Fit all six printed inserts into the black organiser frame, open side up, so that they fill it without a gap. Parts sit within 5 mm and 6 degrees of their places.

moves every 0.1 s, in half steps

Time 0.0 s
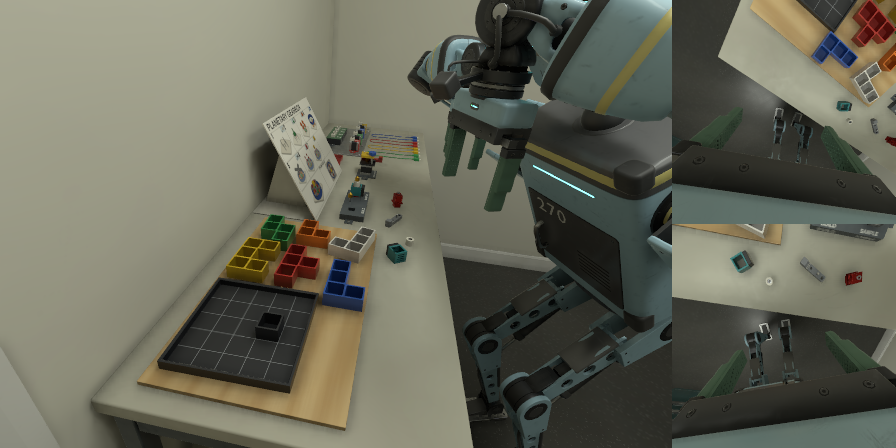C529 R577564454500600499480501598110e569524529 L549548367501600500480500598110e605516319

hold
B502501496
B506504485
B512507471
B519510457
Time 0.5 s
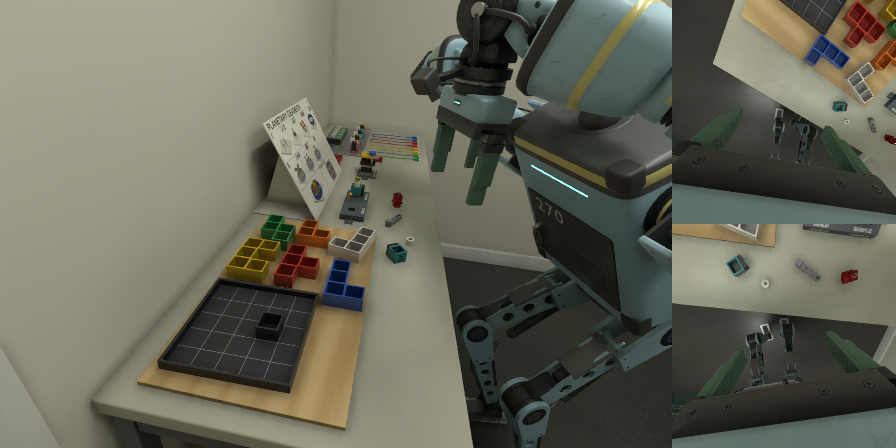C529 R576564456500600499486501599110e571524532 L543548371500600500486500599110e598516319

B524513446
B528515437
B531516431
B532517427
B531516428
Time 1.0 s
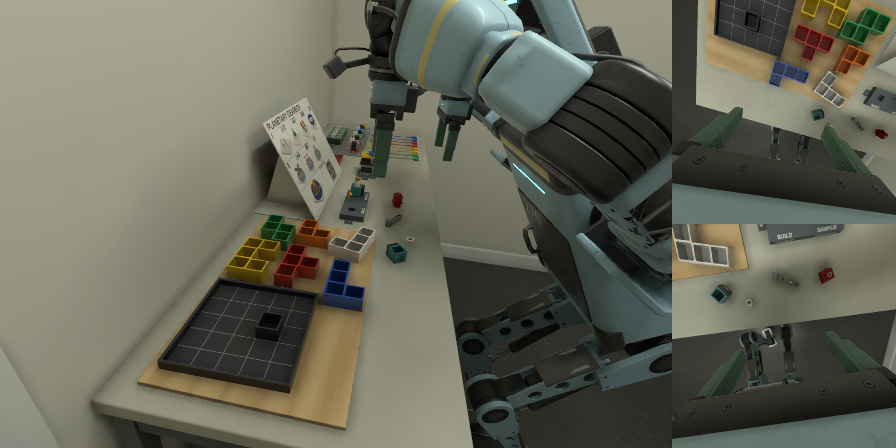C529 R569564467500600499511501599110e583524541 L516548393501600500511500599110e559516329

B530515431
B527514438
B523512447
B518510458
B512507471
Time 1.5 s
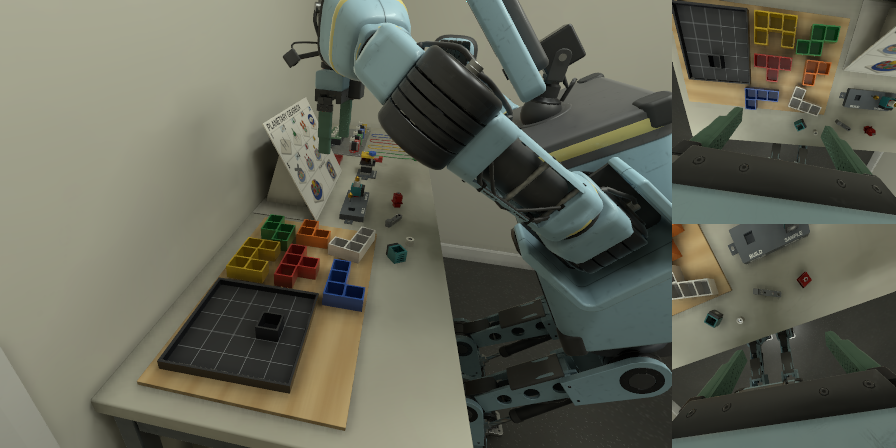C529 R567564478500600499531501595110e597524548 L500548416501600500531500595110e526516346

B506503486
hold
hold
hold
hold
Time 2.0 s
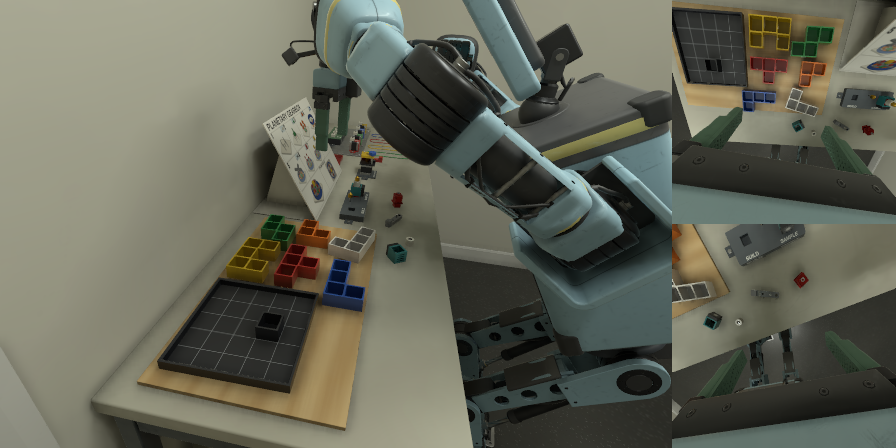C529 R567564479499600499532501595110e598524548 L500548417501600500532500595110e523516348

hold
hold
hold
L491512501500500500460
L479526500500498500460
L465546500500496500460
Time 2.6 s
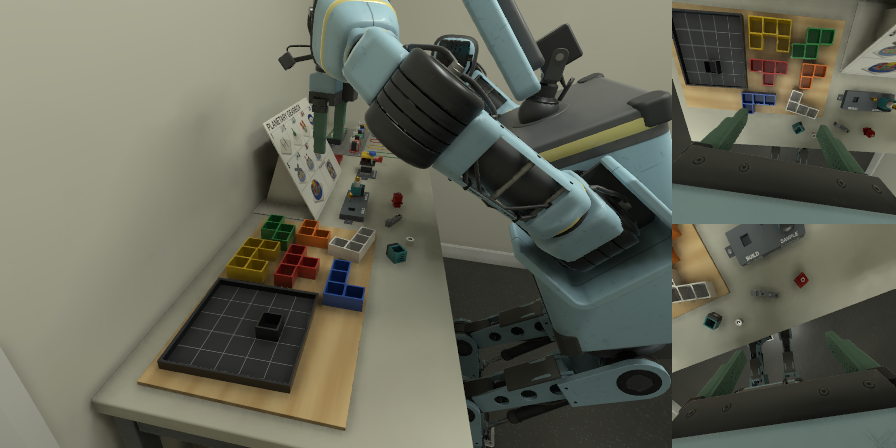C529 R567564479499600499532501595110e598524548 L497551418501600500532500595089e522517348

L453560500500496500460
L444572500500496500460
L440576500501494502462e483532507
L437582500501494502500
L437582500500494500500
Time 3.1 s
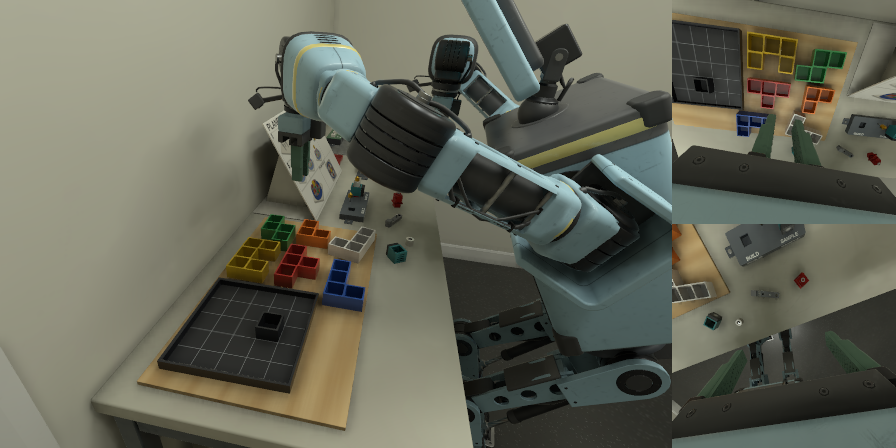C529 R567564479500600499532501595110e598525548 L484567418500600500528500596024e517527350

L437582500500494500500
L438580501501494502500
L437582500501494502500e485540525
L440580500501494502500e486536531
L443574501499494503500
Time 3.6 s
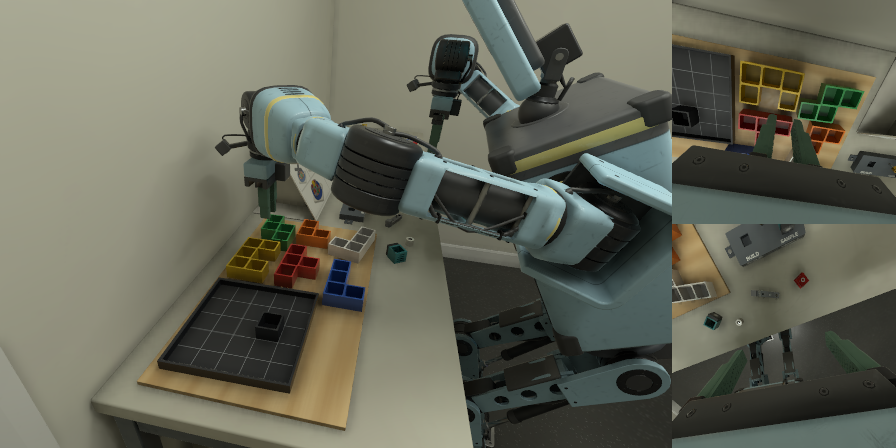C529 R567564479499600500532501595110e598524548 L468590418501600500522500597022e513538357

L449566500
L462548499500498500500
L475532501500498500500
L487522501501498502500
L497516502
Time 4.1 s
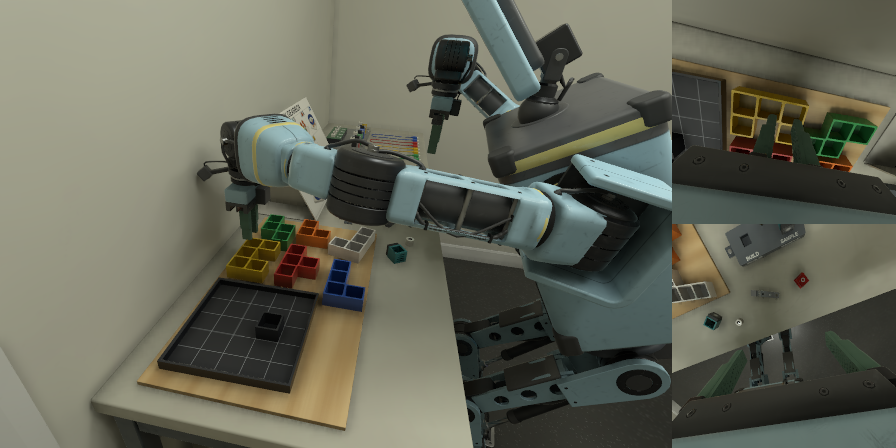C529 R567564479500600499532501595110e598524548 L457605418500600500519500598022e511546363

hold
hold
hold
L500514496
L498528492500498500500
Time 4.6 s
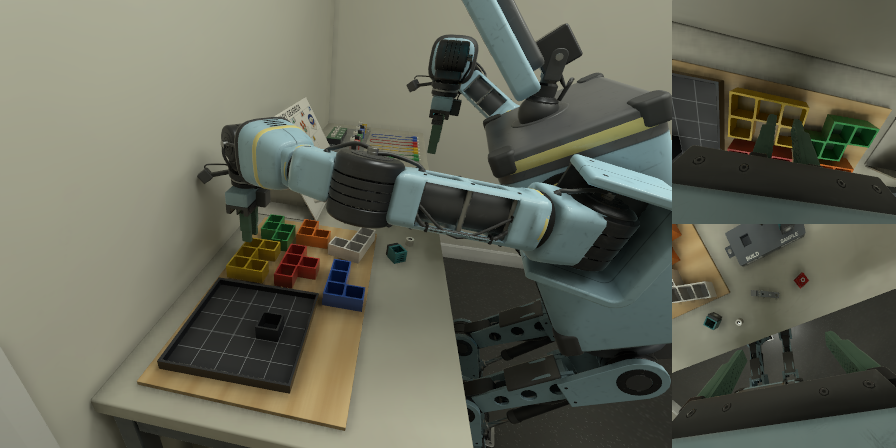C529 R567564479499600499532501595110e598524548 L457606418500600500519500598022e511547363

L498542492
L499546498
L500540500
L501524502
L500512500
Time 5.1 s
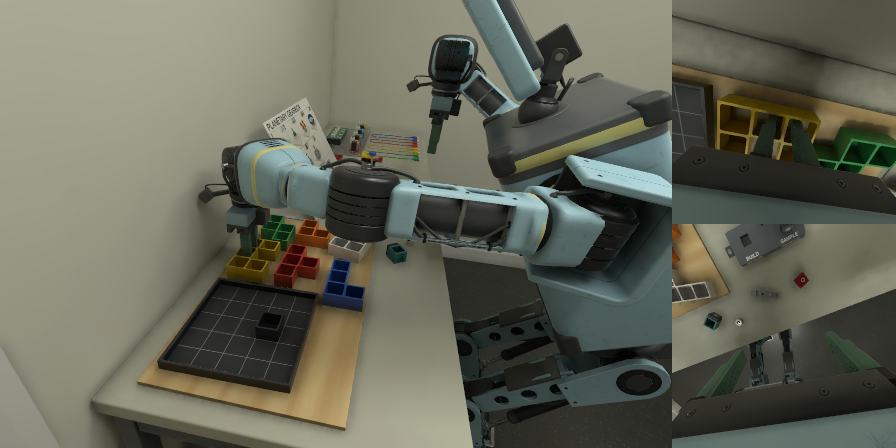C529 R567564479500600499532501595110e598524548 L457616417500600500518500598022e511553362

hold
hold
L500498500500500500478
hold
hold
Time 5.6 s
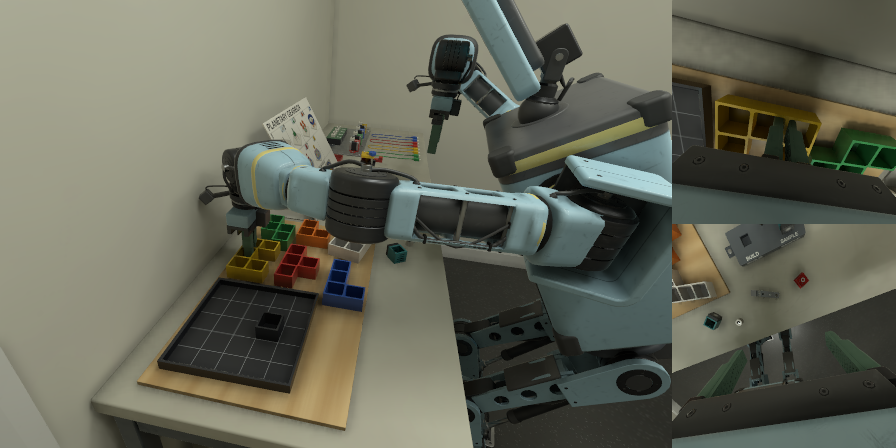C529 R567564479500600499532501595110e598524548 L457617417500600500518500598003e511553362

hold
hold
hold
L500486500e499484505
L500470500e501478502
L500452500
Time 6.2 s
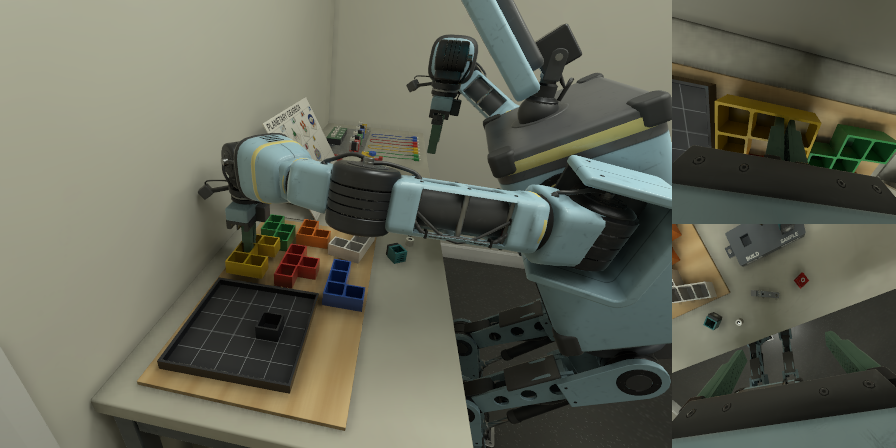C529 R567564479499600499532501595110e598524548 L457613417500600500518500598003e511550362

L501446497
L504454484
L509468467
L513482444
L518488424
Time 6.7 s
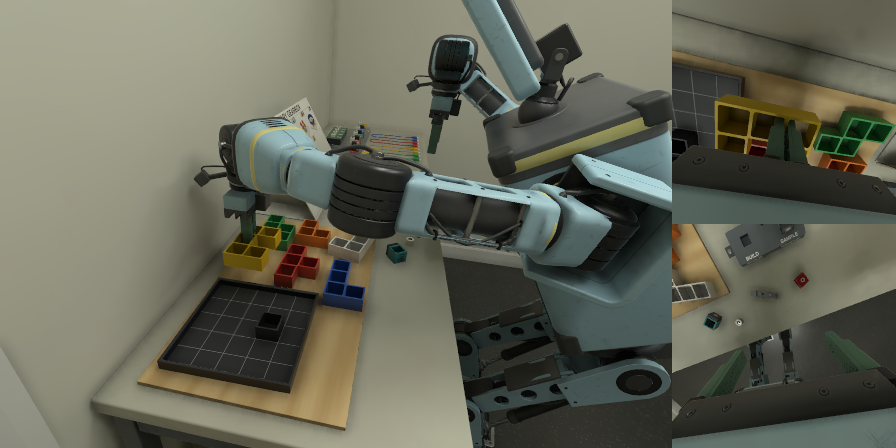C529 R567564479500600499532501595110e598524548 L458604410500600500518500598003e512545354

L521494406e519488406
L525498397e528490398
L527500396500498500500e531496403
L525500397
L522502403
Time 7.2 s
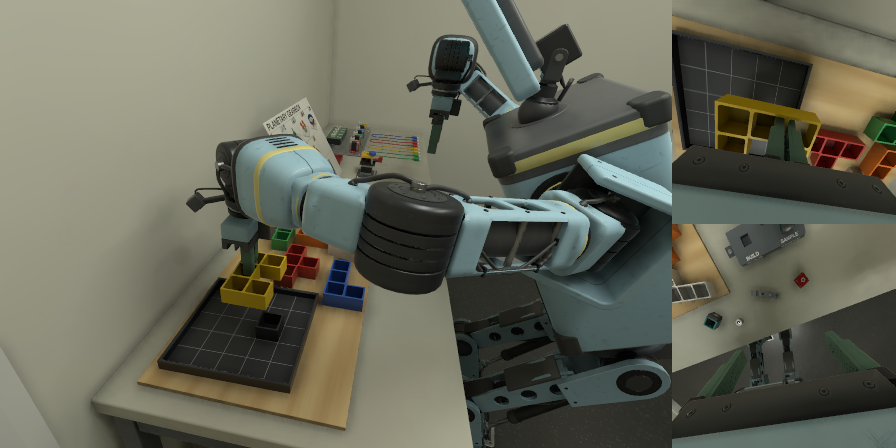C529 R567564479499600499532501595110e598525548 L465603380499600501517500598003e519544327

L519506414
L515506435500500500500
L511508459
L504510479
L501514495
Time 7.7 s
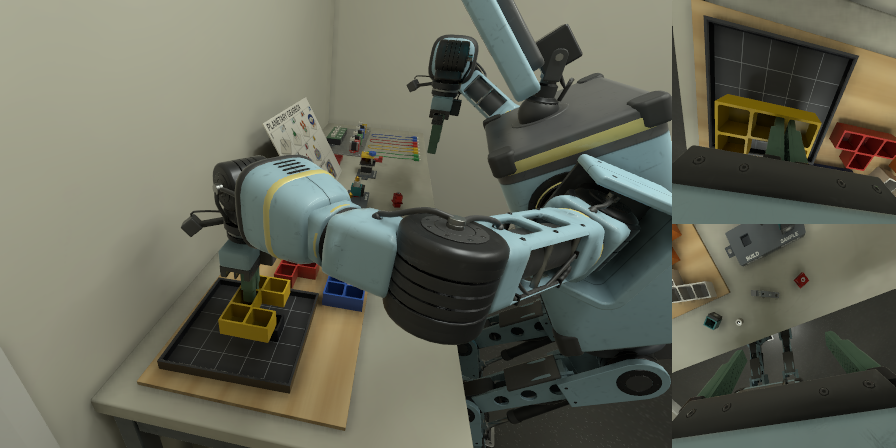C529 R567564479500600499532501595110e598525548 L468605367499600501517500598003e526547315

hold
hold
L500500500
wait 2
L500502500500498500500
L502504499499496498500
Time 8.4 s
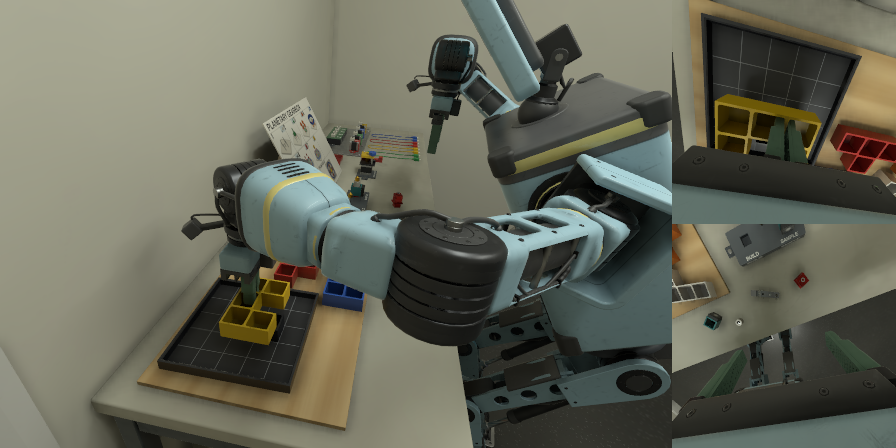C529 R567564479500600499532501595110e598525548 L468606368499600501517500599003e526547315

L502508499
L501514502
L500520500e502500499
L500524500
L500526500
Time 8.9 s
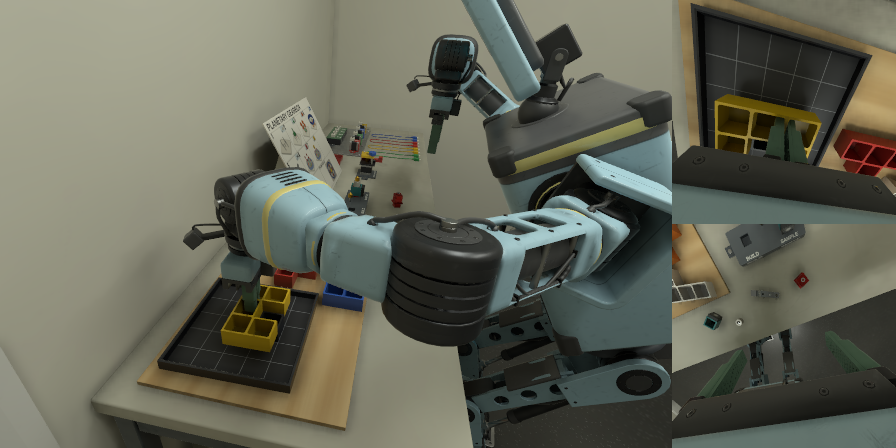C529 R567564479500600499532501595110e598524548 L468611368500600500516500599003e525548316

L500530500
L500522500
L500514500
L500506500
hold
hold
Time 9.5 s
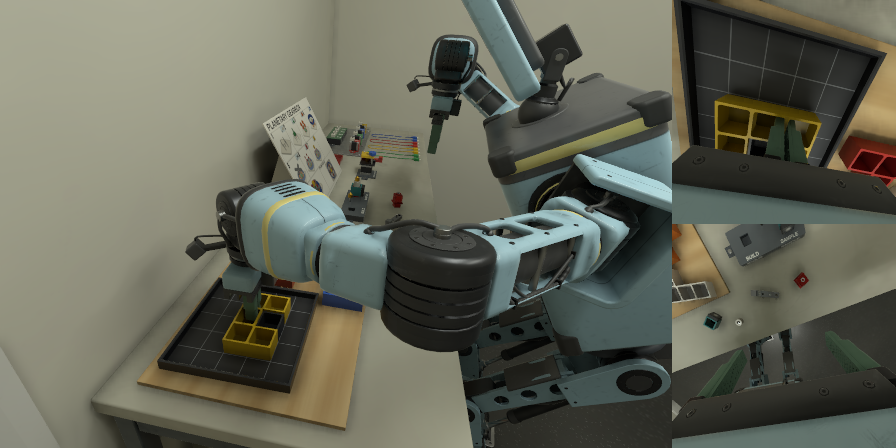C529 R567564479500600499532501595110e598524548 L468616368500600500516500599003e525550316

L500502500500500500519
hold
hold
hold
L500492500
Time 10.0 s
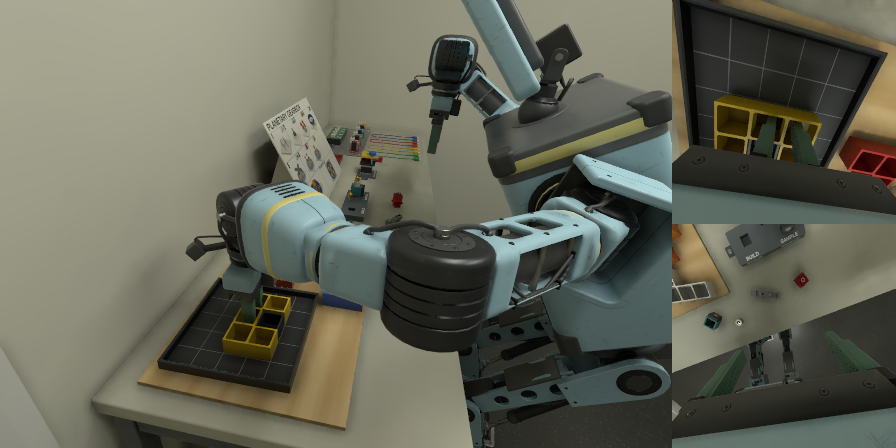C529 R567564479500600499532501595110e598525548 L468616368500600500516500599022e525550316

L500478500
L500466500
L500458500
L504460511
L511470531e495480512
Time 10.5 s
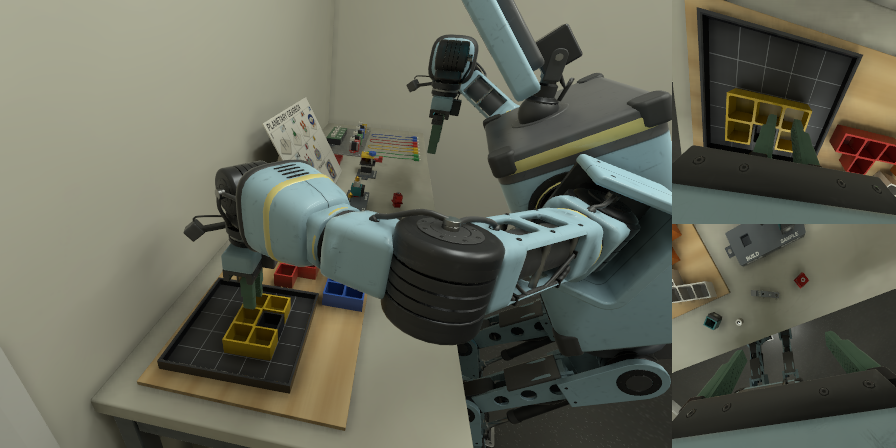C529 R567564479500600499532501595110e598524548 L469607368499600500516500599022e525547316

L521482560500502500500
L528488588500504500500
L535494607
L538500612499502498500e470486564
L534502598e476486558
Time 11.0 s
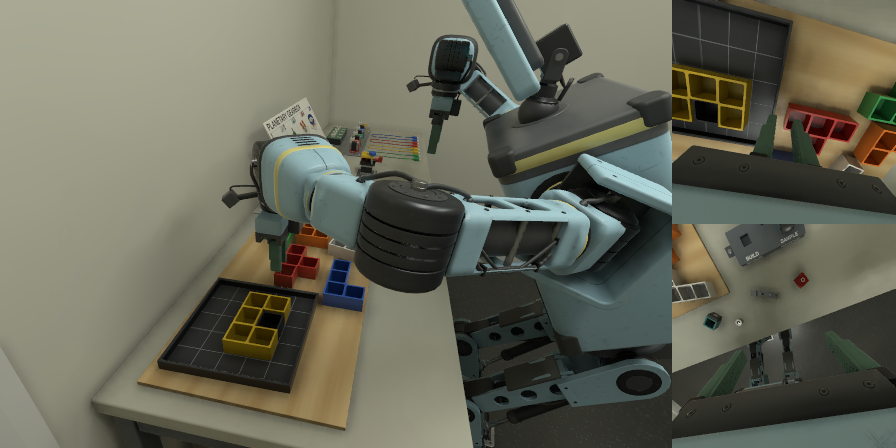C529 R567564479500600500532501595110e598524548 L477605392500600500518500598022e519544327

L526500573502502499500e482492545
L514504540
L505510516
L499510503
hold
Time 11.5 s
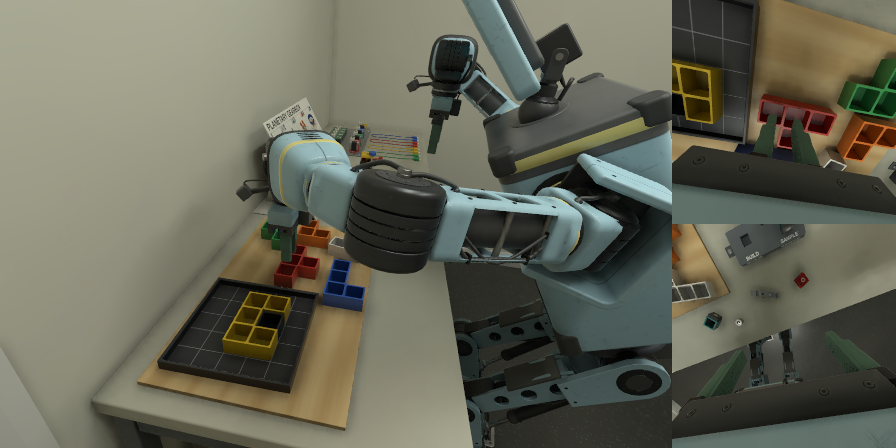C529 R567564479500600499532501595110e598524548 L480606402500600500518500598022e517543334

hold
hold
L500512500
L500526500
L500538500
L500542500
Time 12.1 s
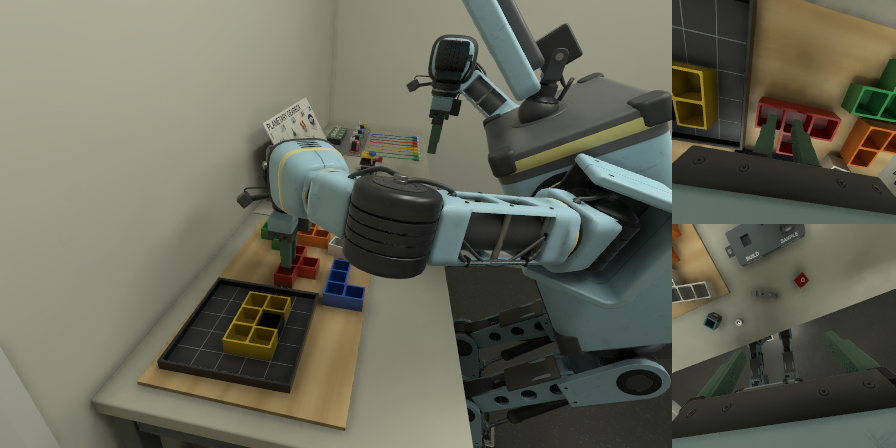C529 R567564479500600499532501595110e598524548 L480611402500600500519500598022e516546334

L502536499
L500524500
L500512500
L500504500
hold
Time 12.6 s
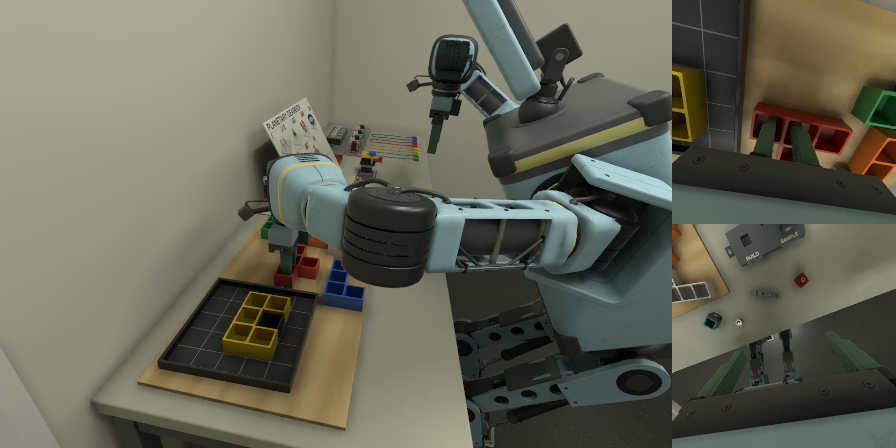C529 R567564479500600499532501595110e598524548 L480617402500600500519500598022e516548334

L500500500500500500478
hold
hold
hold
hold
hold
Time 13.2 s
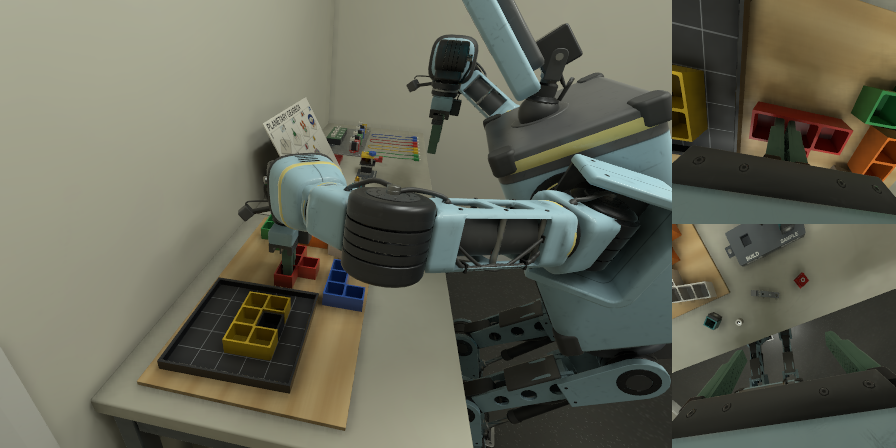C529 R567564479500600499532501595110e598524548 L480617402500600500519500598003e516548335

L500484500
L500468500
L500454500e504472500
L500446500500502500500
L493454495498514501500
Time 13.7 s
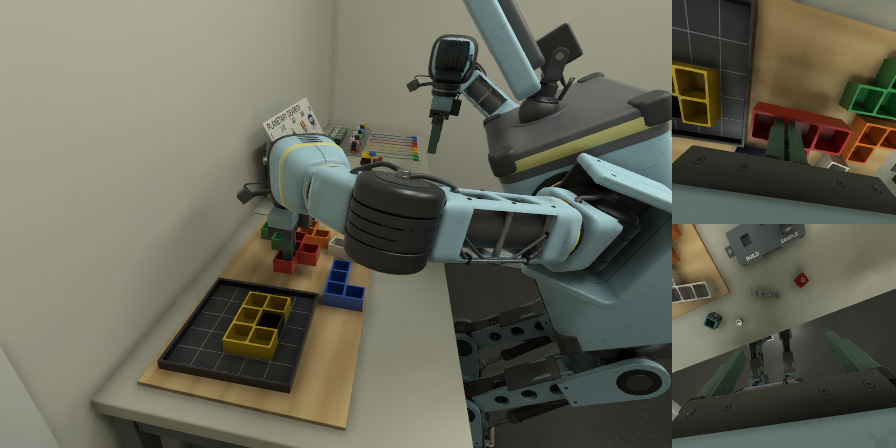C529 R567564479500600499532501595110e598524548 L480606402500600500520500598003e517544334

L483470487500530500500
L472482479500550500500
L463488473500568500500
L456494468500580500500
L450498467498588501500e500506500
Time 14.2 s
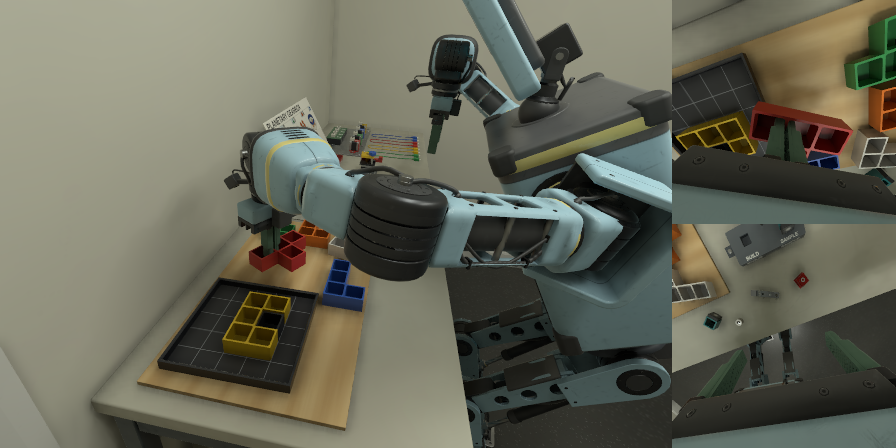C529 R567564479500600499532501595110e598524548 L472602396501600501565499576003e517545333

L449500465498592501500e499504503
L452500466500590500500e499506503
L455502466500586500500e497506506
L457504470500580500500
L465506476501564502500
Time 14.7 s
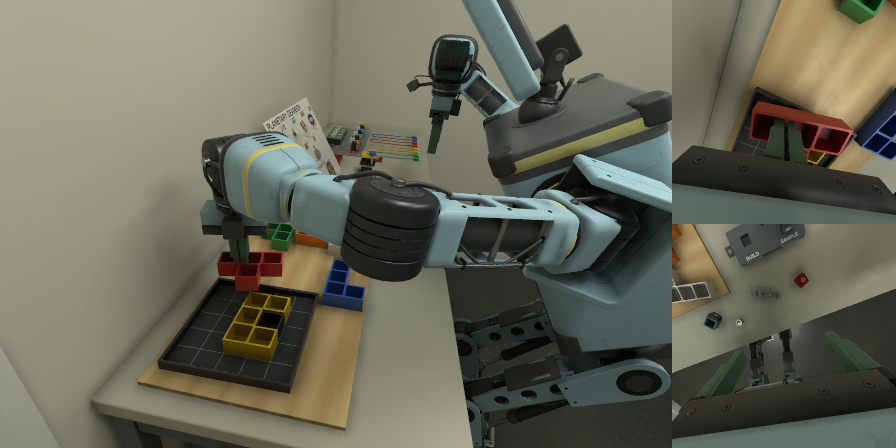C529 R567564479499600499532501595110e598524548 L458603387501600501600499500003e516546335

L475508482499544503500
L488510491498524501500
L496512498
L500510500
hold
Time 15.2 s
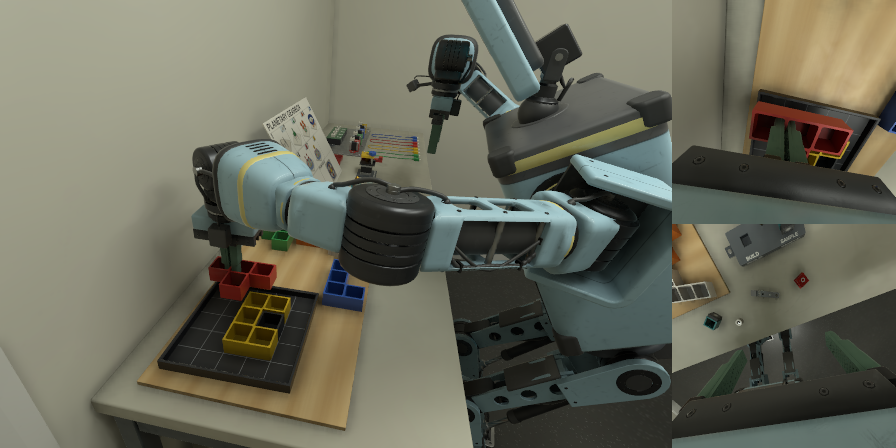C529 R567564479500600499532501595110e598524548 L456606385501600500599499484003e515548336

hold
L500504500
L498508501
L498512501
L500514500
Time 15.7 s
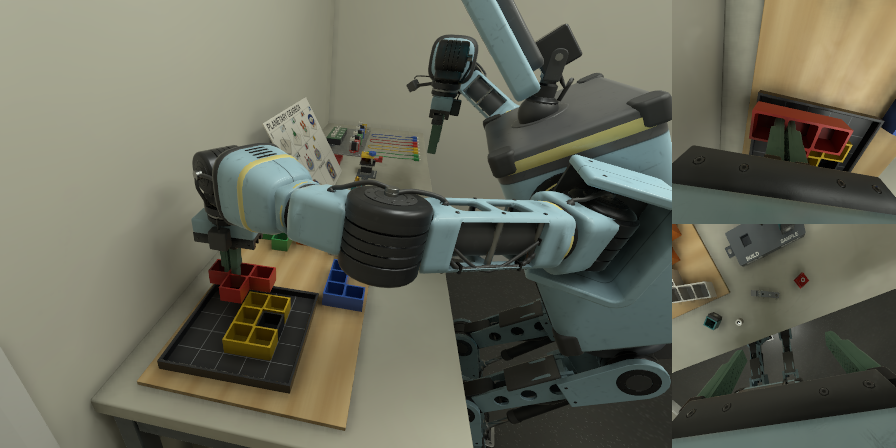C529 R567564479500600499532501595110e598524548 L456608385501600500599499484003e515549336

L500520500
L500524500
L500528500
L500528500
L500522500
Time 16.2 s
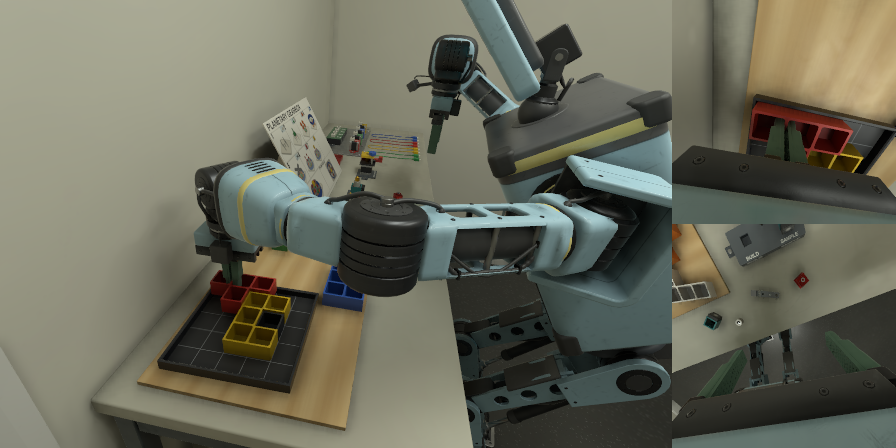C529 R567564479500600499532501595110e598525548 L456615385501600500599499484003e515553336

L500514500
L500508500
hold
hold
L500504500500500500519
Le502494499
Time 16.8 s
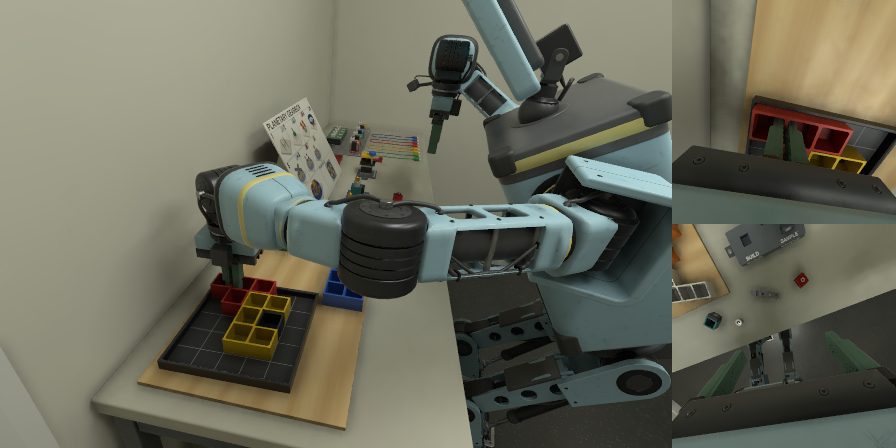C529 R567564479500600499532501595110e598524548 L456616385501600500599499484012e515553336

hold
hold
L500490500
L500476500
L500464500
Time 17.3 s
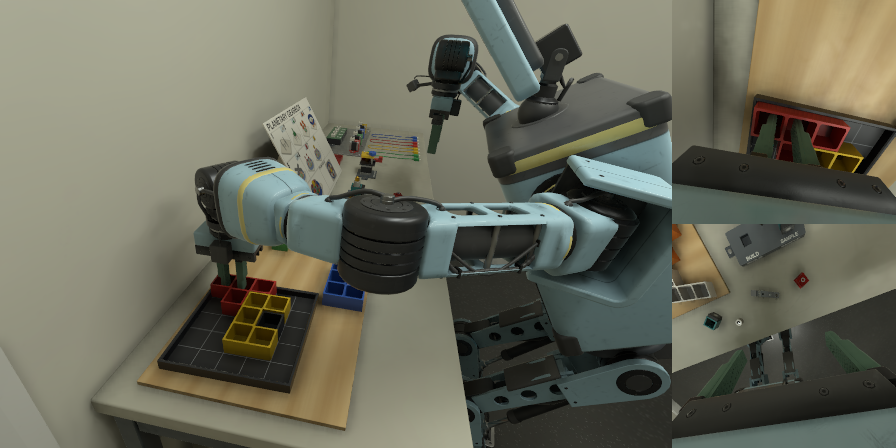C529 R567564479500600499532501595110e598525548 L456613385501600500599499484022e515552336

L502456499
L502460508
L506470522
L511482542
L514488564e491488536
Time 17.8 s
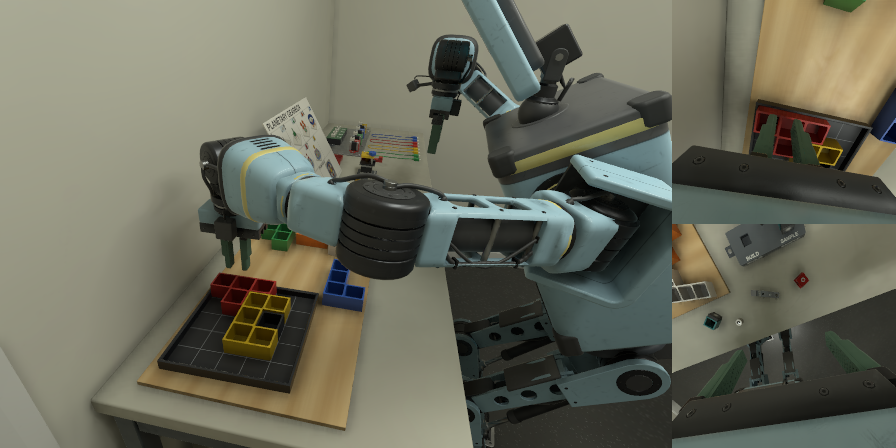C529 R567564479500600499532501595110e598524548 L457605391501600500599499484022e514548338

L517494580e489488548
L521498592e490494557
L523500598e489500564
L523500598e491496568
L522500596
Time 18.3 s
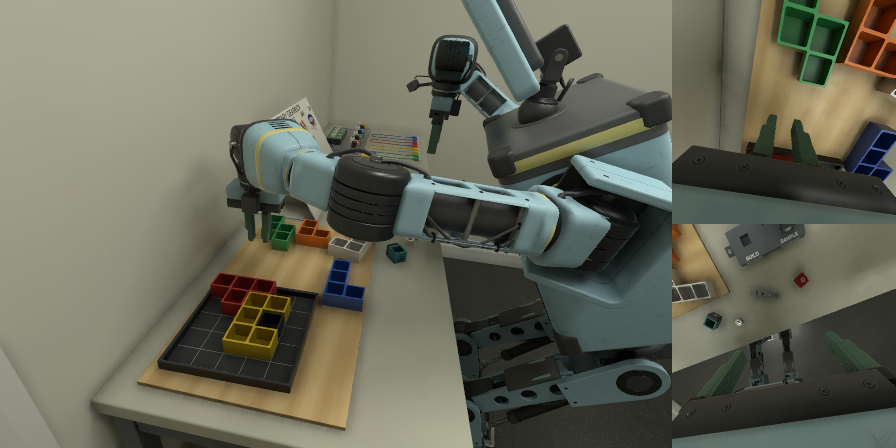C529 R567564479500600500532501595110e598525548 L463604414501600500599499484022e512547354

L523498598501500502500
L523498595
L520502586
L516502572
L512500548e506494545
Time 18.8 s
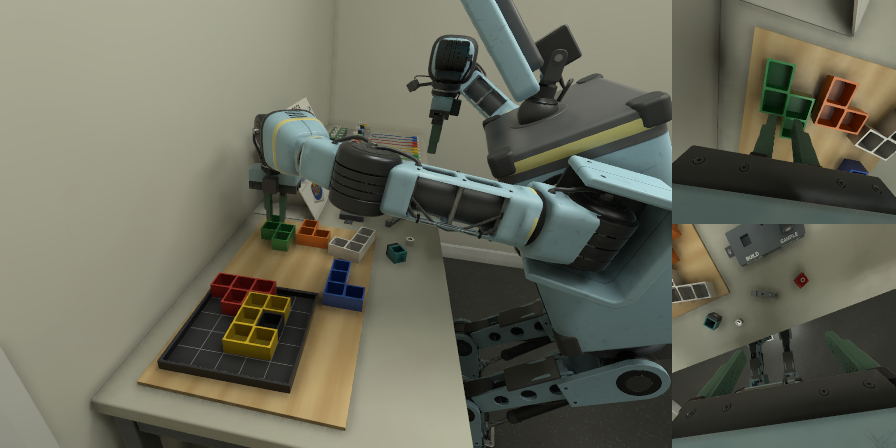C529 R567564479500600499532501595110e598525548 L469604439500600500599500484022e512548374

L507502528e505492527
L503508512e502504511
L498512501
hold
L500500500
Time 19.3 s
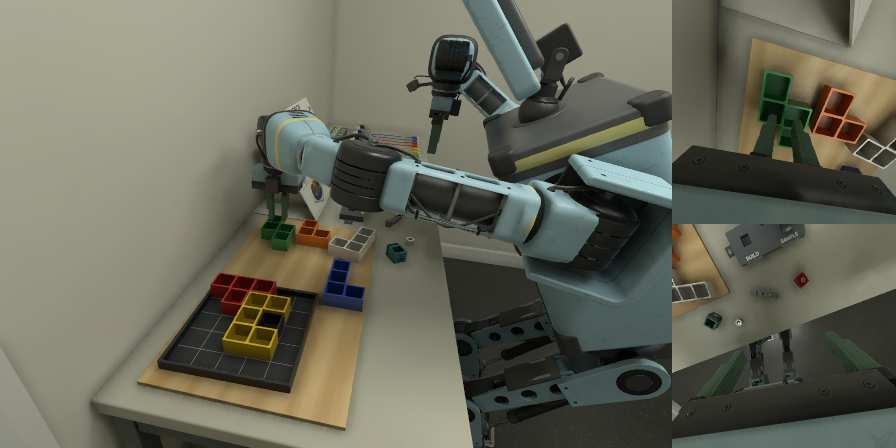C529 R567564479500600499532501595110e598524548 L469606441500600500599500484022e513548377

hold
hold
L500512500
L500526500
L499540498498498501500
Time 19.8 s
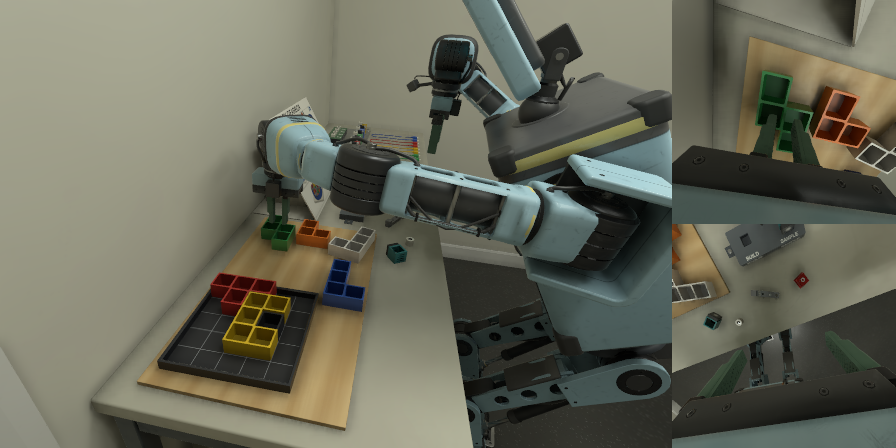C529 R567564479500600499532501595110e598524548 L469609442500600500599500484022e512549377

L499544498
L500536500500500500500
L500524500
L500512500
hold
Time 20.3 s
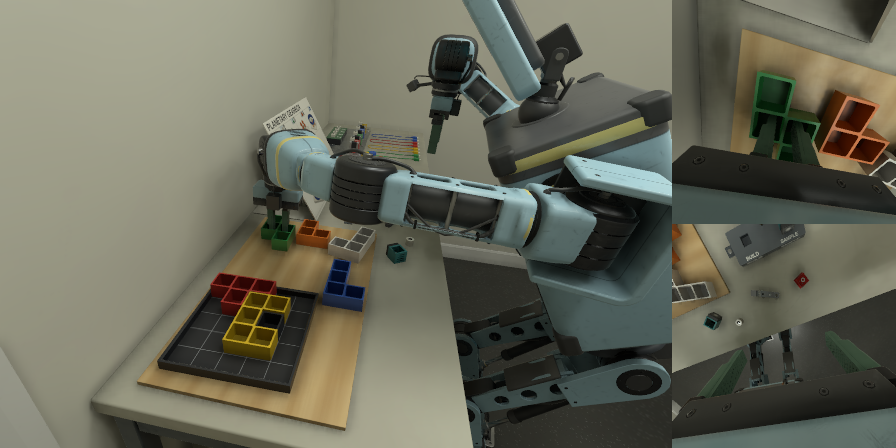C529 R567564479500600499532501595110e598524548 L469617441500600500599500485022e512554377

hold
L500500500500500500478
hold
hold
hold
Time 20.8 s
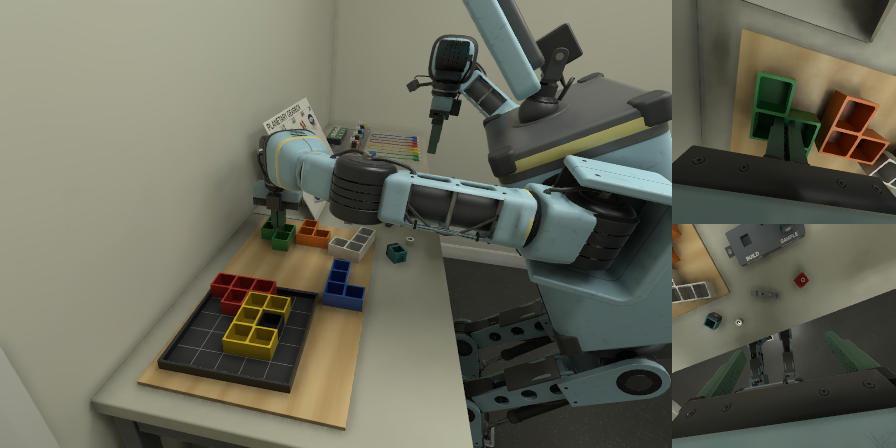C529 R567564479500600499532501595110e598524548 L469616441500600500599500485003e512554377

hold
hold
L500486500
L500468500
L500450500
L499442498e503464501
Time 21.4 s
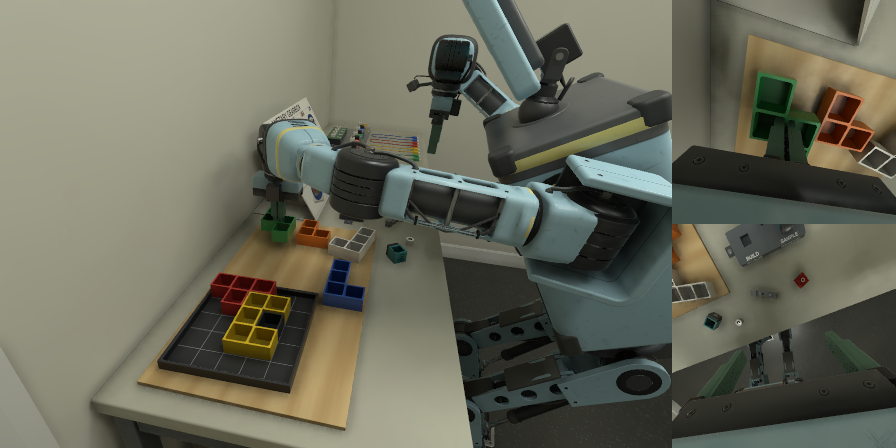C529 R567564479500600499532501595110e598524548 L469609441500600500599500485003e512551377

L497454483
L493468465
L487482438
L483488420
L478496404
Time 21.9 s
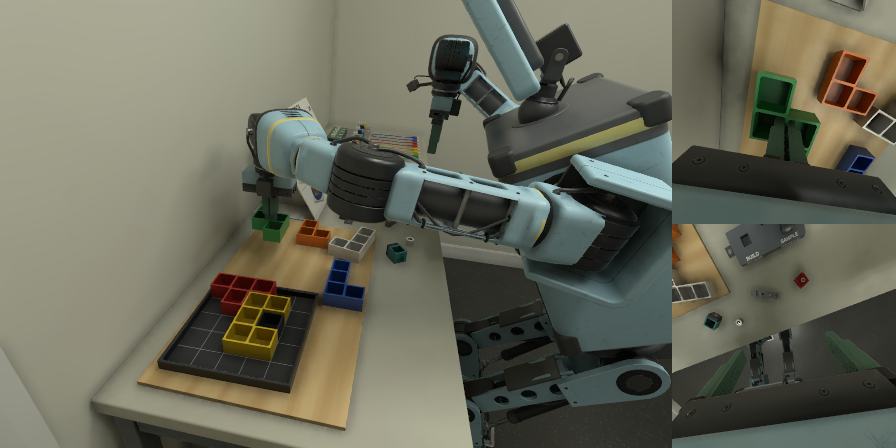C529 R567564479500600499532501595110e598524548 L466602427500600500599500485003e511546366

L477498393e500496414
L475500387e509494413
L476500389e512496418
L476500389
L477500390499502498500
